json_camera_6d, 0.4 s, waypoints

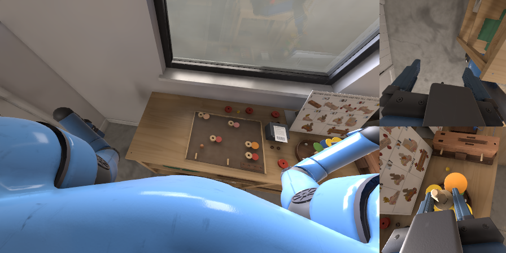R 826 84 631, 64 21 73, 25 85 -46, 42. L -605 51 806, 0 48 88, 99 13 -7, 94. Base. Camera 1650, 0 -48 -88
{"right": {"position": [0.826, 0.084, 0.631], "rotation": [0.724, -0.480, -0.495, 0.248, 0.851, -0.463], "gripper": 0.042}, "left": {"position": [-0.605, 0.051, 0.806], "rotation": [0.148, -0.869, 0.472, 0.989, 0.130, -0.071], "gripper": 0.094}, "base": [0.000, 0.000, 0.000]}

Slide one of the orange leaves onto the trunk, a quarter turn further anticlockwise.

{"right": {"position": [0.826, 0.094, 0.648], "rotation": [0.723, -0.480, -0.497, 0.248, 0.852, -0.462], "gripper": 0.033}, "left": {"position": [-0.606, 0.051, 0.806], "rotation": [0.148, -0.869, 0.472, 0.989, 0.130, -0.071], "gripper": 0.094}, "base": [0.000, 0.000, 0.000]}
